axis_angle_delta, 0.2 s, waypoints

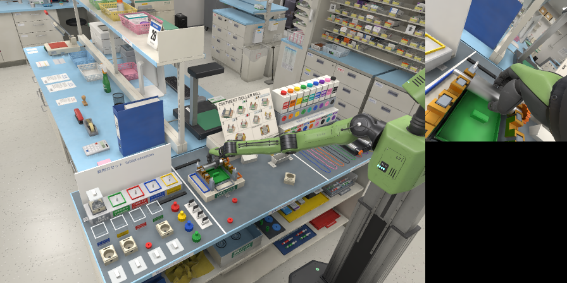R 446 -705 104, 0 -9 -100, 4 -100 9, 33, tips 16 23 124, 24 71 125, 7 71 125, -10 43 55. Base. Camera 1175 391 1209, -44 -68 -58, -86 51 5

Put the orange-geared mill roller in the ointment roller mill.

rotation: -0.57 0.63 -0.52 0.6; gripper: 1.8; thumb: 0.1 1.6 -0.4; index: -0.1 -0.7 -0.2; middle: 0.0 -0.7 -0.3; ring: 0.0 0.0 0.0
base: 0.0 0.0 -0.1
